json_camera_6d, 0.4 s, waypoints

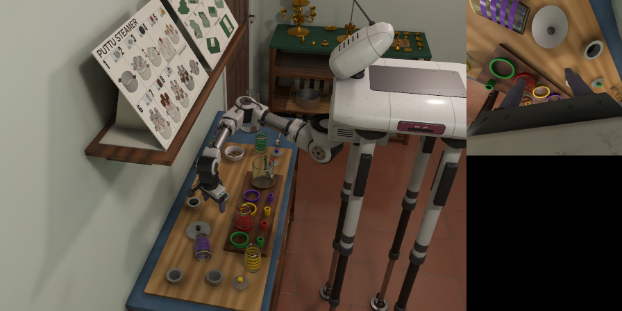R -74 187 1704, 9 68 73, -72 -47 52, 80. Base. Camera 2113, -2 -80 -60
{"arm": {"position": [-0.074, 0.187, 1.704], "rotation": [-0.692, 0.567, -0.447, -0.717, -0.466, 0.518], "gripper": 0.080}, "base": [0.000, 0.000, 0.000]}

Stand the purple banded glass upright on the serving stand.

{"arm": {"position": [-0.089, 0.225, 1.680], "rotation": [-0.388, 0.844, -0.372, -0.917, -0.311, 0.251], "gripper": 0.080}, "base": [0.000, 0.000, 0.000]}
